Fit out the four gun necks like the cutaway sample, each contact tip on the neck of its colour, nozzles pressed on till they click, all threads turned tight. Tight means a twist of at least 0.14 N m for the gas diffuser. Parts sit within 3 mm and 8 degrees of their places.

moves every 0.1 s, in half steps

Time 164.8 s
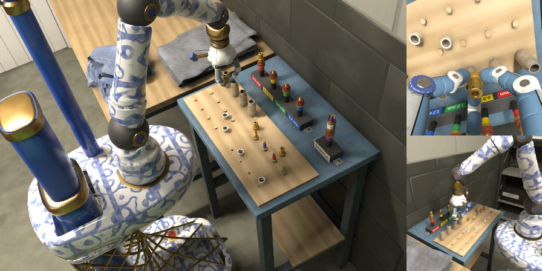C548 R489744526501600500532500595016t500485646i514508646m486508646e447637473

R531430508500390500500
R538438512500390500500
R548448516500390500500
R556460517500390500500
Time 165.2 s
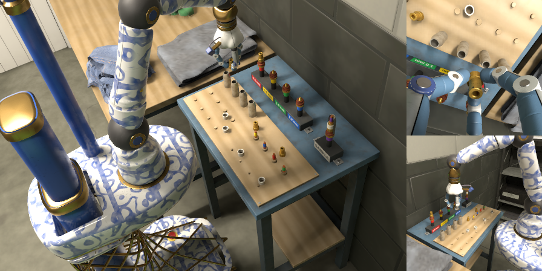C548 R497730528500600500455500590016t500485646i514508646m486508646e450637470

R563474518500390500500
R567488520500390500500
R570504519501390499500
R571518518501390499500
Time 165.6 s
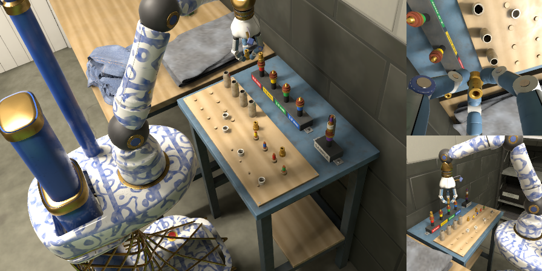C548 R511727532500600500405500531016t500485646i514508646m486508646e461643473

R571530518501390499500
R570542519501392499500
R563556518501398499500
R551566516501410499500
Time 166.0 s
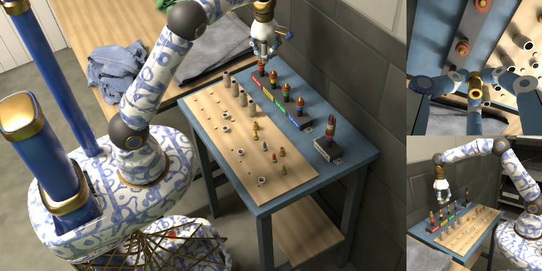C548 R525735536499600499410499457016t500485646i514508646m486508646e476654475

R531562511501438499500
R514550505501466499500e517522508
R503528500503486497500
R500510500
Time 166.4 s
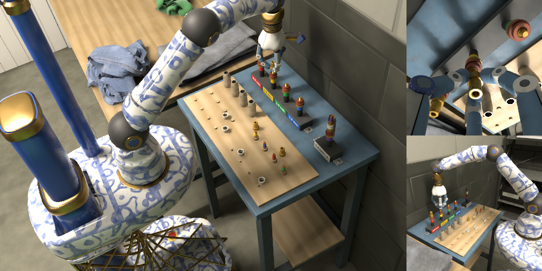C548 R530745537500600499427499431016t500485646i514508646m486508646e481660477

hold
R500500500500500500500
hold
hold
R497502500
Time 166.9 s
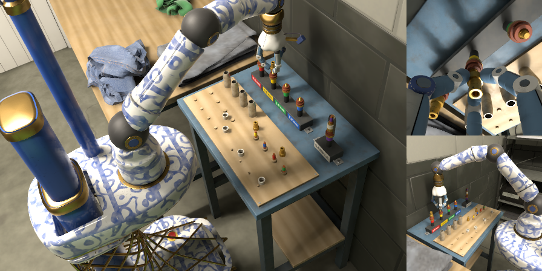C548 R530746537500600500428500431016t500485646i514508646m486508646e481659477

R499506501t500505498i492496496m506496497
R499508501
R500510500
R500512500
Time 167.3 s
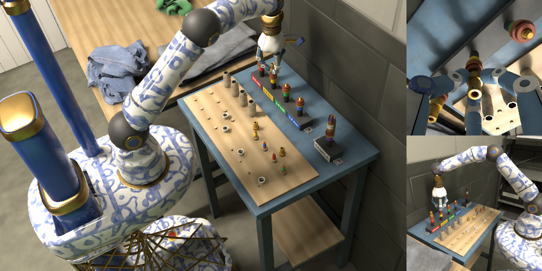C548 R530748537500600500428500431016t500485647i514509646m486508646e482660477

R500510500
R500506500
hold
hold
R499502499499536501500t500508496i490494495m511495495
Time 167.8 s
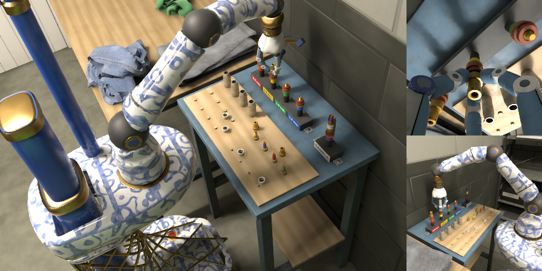C548 R530749537500600500428500431015t500485647i514508646m486507646e482660478

R499504499499574501500t500511495i488492493m514493493
R499504501500602500500
R499502499500616500500i487493493
R499502499499624501500m512493493
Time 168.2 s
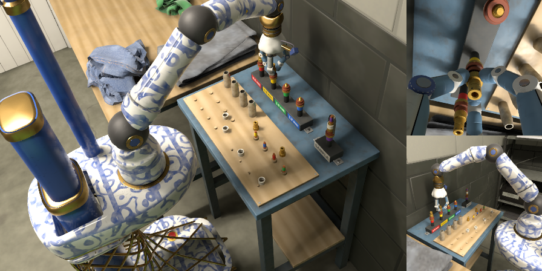C548 R530749537500600501401500489015t500485647i514507646m487508646e479659480

R500502500499626501500
R500502500499626501500
R497502500499626501500
R497502500499628501500
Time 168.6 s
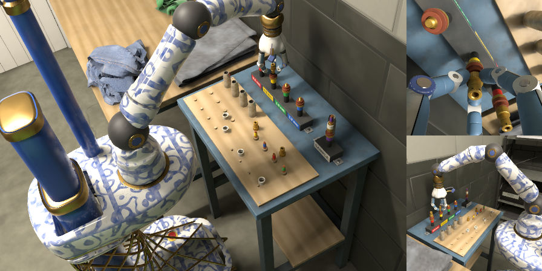C548 R530749537500600500429500570015t500485647i514507646m487508646e475658485

R499502501499628499500
R499502501499626499500
R499502501500626500500
R500502500500626500500
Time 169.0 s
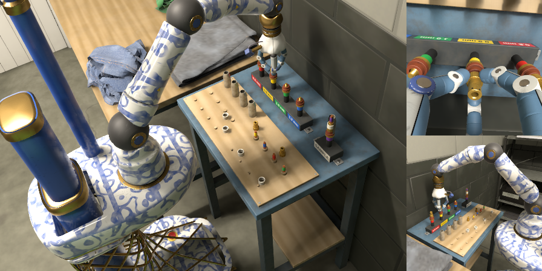C548 R530749537501600500511500599015t500485646i514508646m487508646e471657489

R500502500500626500500
R499502501500626500500
R499502501500626500500e479506527
R500502500500626500500i487494493m512492493
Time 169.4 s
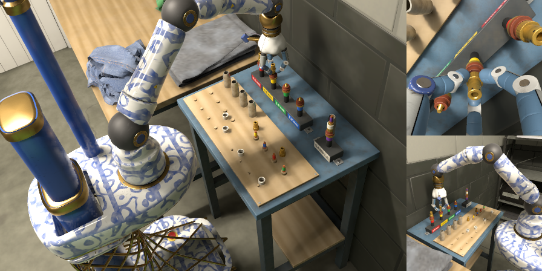C548 R529749537500600500578500562015t500485646i514508646m487508646e468658494

R500500500500626500500
R500500500500628500500
R501502501501628499500
R500502500501626499500
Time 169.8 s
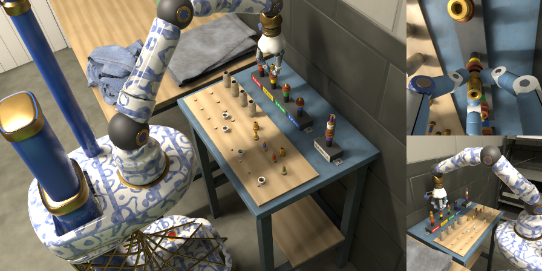C548 R529749537500600500594500466015t500485646i513508646m487507646e464659499

R500500500500624500500
R500500500500624500500
R500500500499626499500
R500500500499626499500e480516530
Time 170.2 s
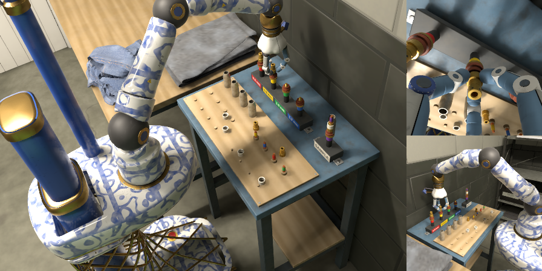C548 R529749537500600500543500410015t500485647i513508646m487507646e461661503

R500500500500624500500
R500500500501624499500
R500500500501624499500
R499500499499626499500
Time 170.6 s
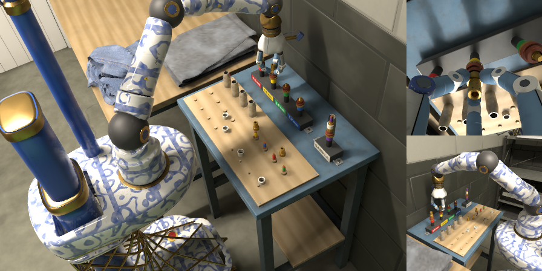C548 R529749537500600501446501416015t500485647i513508646m487507646e457664508

R500500500500618500500
R500500500500576500500
hold
hold
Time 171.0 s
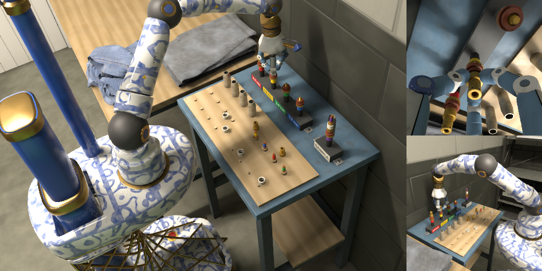C548 R529749537500600500409500458015t500485647i513508646m487507646e455666511

hold
Rt500506497i494496497m506496497
R499500499500494500500t500501500i499500500m501500500
R499500499500462500500t500499500i501500500m499500500
R500500500499424501500t500498500i501501500m499501500
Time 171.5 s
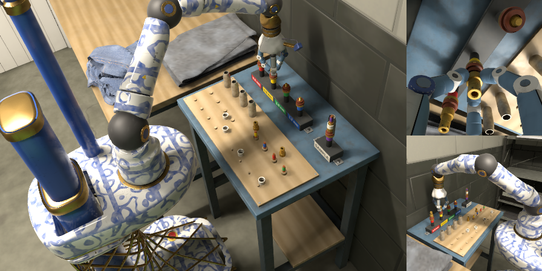C548 R529749537500600500415500448017t500484647i514509646m485508646e455666510

R500500500499396501500i502501500m498501500e511490486
R500500500500382500500t500499499
R500500500500378500500m499501500
R500500500500376500500
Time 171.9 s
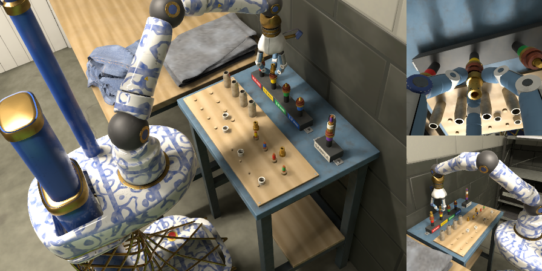C548 R529749537500600500478500402021t500482646i516510646m484509646e458663507

R501500499500376500500
R500500500500374500500t500498500
R500500500500376500500
R500500500499376501500i501500500
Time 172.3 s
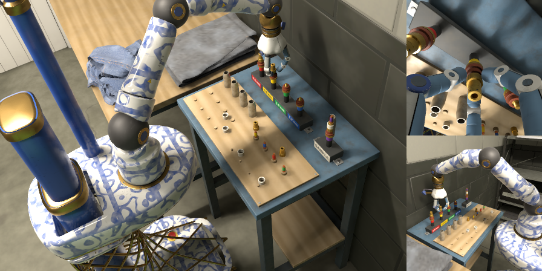C548 R529749538501600500554499416022t500481646i516510646m483509646e462660502

R499500499500376503500m499501500
R500500500501374501500
R501500499501374501500
R500500500500376500500e514496483
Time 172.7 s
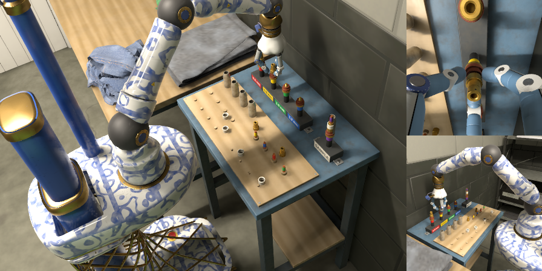C548 R529749537500600500600500501024t500480646i517510646m483510646e466659496

R500500500500376500500
R500500500500376500500
R501500499500376500500
R500500500500376500500
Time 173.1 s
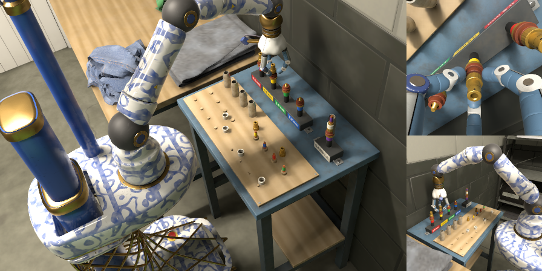C548 R530750537500600500571500571024t500480646i517510646m483510647e469658492

R500500500500374500500
R500500500500374500500
R500500500500376500500
R500500500500376500500
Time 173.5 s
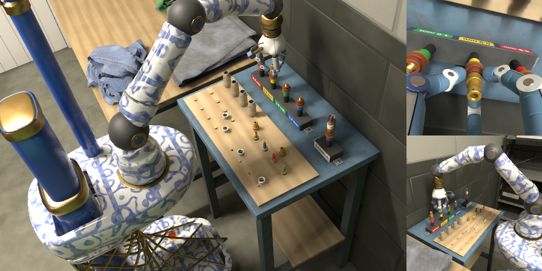C548 R529750537501600500477500597024t500480646i517510646m483510647e473658488

R500500500500376500500
R500500500500376500500
R499500499500374500500
R500500497500374500500e517504483
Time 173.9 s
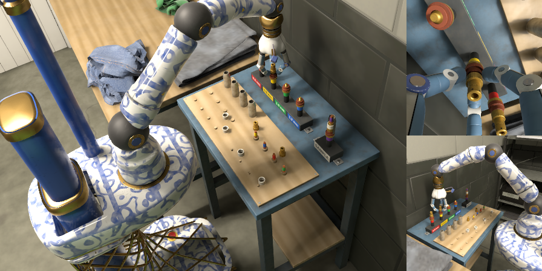C548 R529750538501600500410500543024t500480646i517510646m483510647e477659483

R501502499500376500500
R500502500501376501500
R500500500501376501500
R500498500501384499500
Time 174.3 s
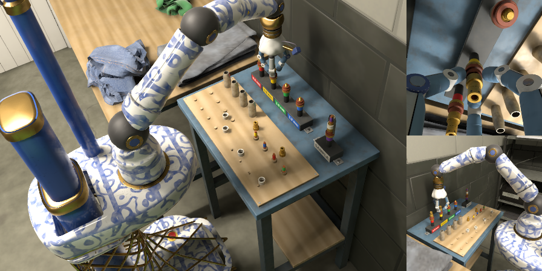C548 R530750537500600500406500466024t500480646i517510646m483510647e481660479

R499500501501424499500
R499500499500470500500
hold
hold
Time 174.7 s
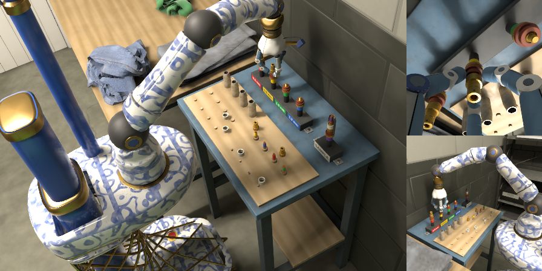C548 R530750537500600500430500429024t500480646i517510646m483510647e483661477

Rt500502500i498499500m502499500
Rt500505500i496498500m504498500
hold
Rt500505500i496498500m504498500
Rt500501500i499500500m501499500
R500500500t500504498i495497497m506497497
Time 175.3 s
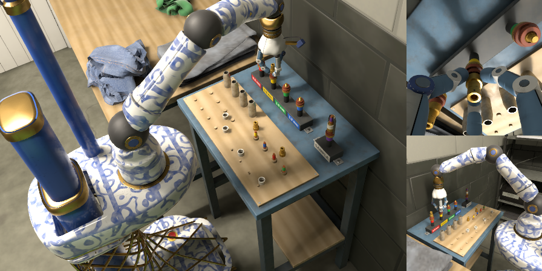C548 R530750537500600500429500429017t500484647i514508646m486508647e483661477

Rt500509495i490494494m511494494
Rt500512494i486492492m514492492
R500498500500506500500t500511495i487492493
R500496500500538500500t500510495
R500494500500576500500m512491493
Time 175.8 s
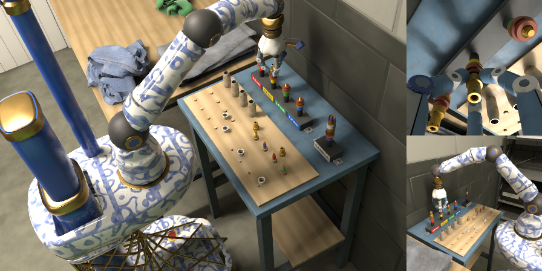C548 R530750537500600500418500443015t500484646i514508646m487509646e482661478

R500494500500604500500i487493493
R500496500500618500500
R500496500500624500500
R500496500497626500500
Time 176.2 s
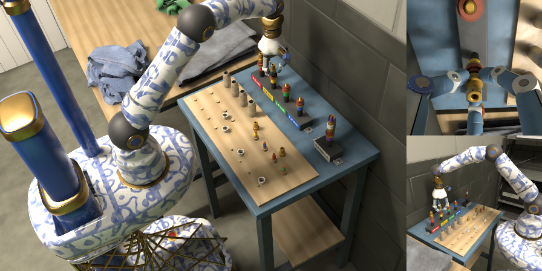C548 R530750537500600501403500524015t500485646i514507646m487509646e478659481

R500496500497624500500
R500496500500624500500
R500496500500624500500i486495493m511491493
R500496500500626500500
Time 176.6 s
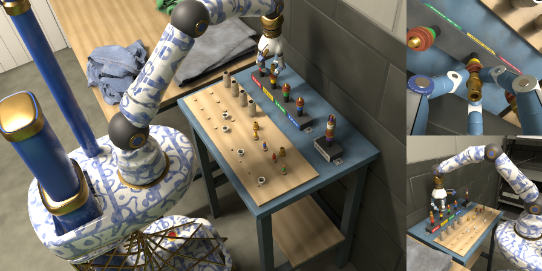C548 R530750537500600500458500591015t500485646i514507646m488508646e475658486

R500496500500626500500
R500496500500624500500
R500496500499624501500
R500496500499626501500
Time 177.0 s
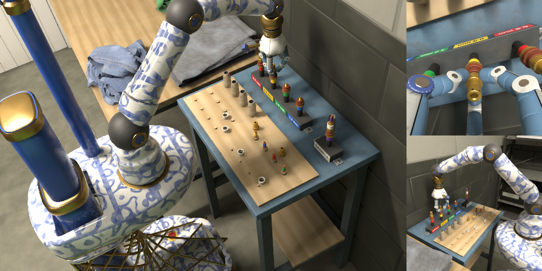C548 R530750537500600500544500590015t500484646i514507646m487508646e471658490

R500496500499626499500
R500496500499626499500
R500496500500624500500i486496493m510491493
R500496500500624500500
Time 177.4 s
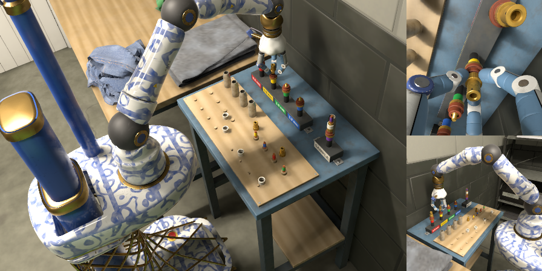C548 R530750537500600500595500532015t500484646i513507646m487508646e468659495

R500496500499624499500
R500496500499624499500
R500496500501624499500i489494494m512492493
R500496500501626499500
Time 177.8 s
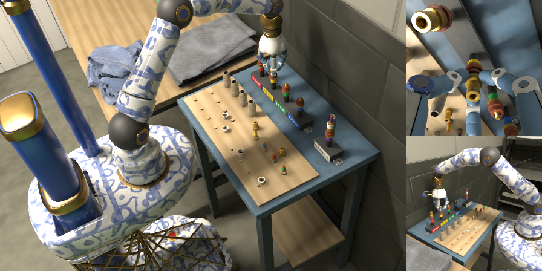C548 R530750537500600500584500446015t500484646i512508646m486507646e464660499

R499496499500626500500
R500496500500624500500
R500496500499624499500
R500496500499624499500e478514529
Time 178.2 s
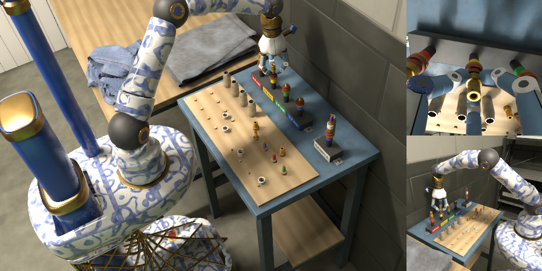C548 R530750537500600500510500400015t500485646i512508646m486507646e461662504

R500496500500624500500
R500496500501624499500i489493493m513492492
R500496500500626497500
R500496500499618499500
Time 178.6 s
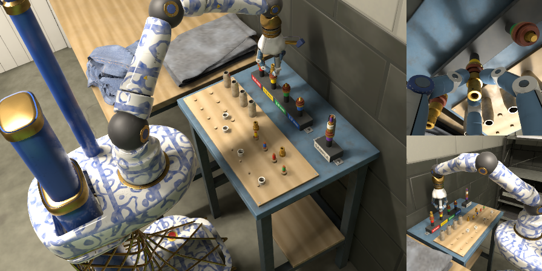C548 R529750537500600500428500431015t500485646i513508646m486508646e457665509

R500496500500574500500
R500496500500530500500
hold
hold
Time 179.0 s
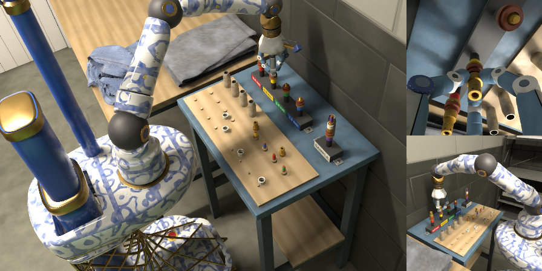C548 R529750537500600500409500459015t500485646i514508646m487508646e456666511

R500496500500498500500t500507497i490494495m509493495
R500496500500492500500t500502499i496498498m503498498
R500496500500458500500t500499500i501500500m499500500
R501498499500418500500t500499500i501501500m499501500
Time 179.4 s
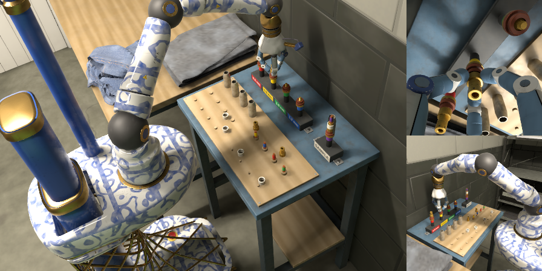C548 R529750537500600500419500441018t500484646i515509647m485508646e456666510

R500498500500392500500t500498500i502500500m499501500
R500500500499380501500
R500500500499376501500
R500500497500376500500e514490480
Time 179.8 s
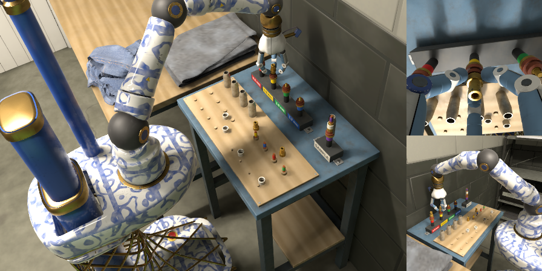C548 R530750538500600500491500400021t500482646i516509647m484509646e459663506

R499500499501376501500
R500500500500374500500m500500499
R501500499500374500500t500499500i500501500
R500500500500376500500m499500500
